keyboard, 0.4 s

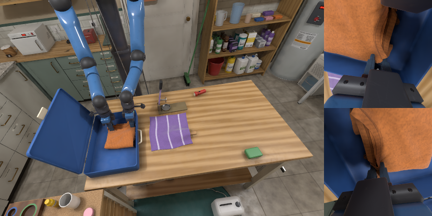R -406 812 551, 2 99 -14, 14 -14 -98, 14. L -268 806 571, -5 99 -15, -14 14 98, 21. Base. Camera 837, -6 75 65, 100 8 0

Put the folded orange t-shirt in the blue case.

R> a1 f2 w4 z19 L> a1 f1 w4 z9
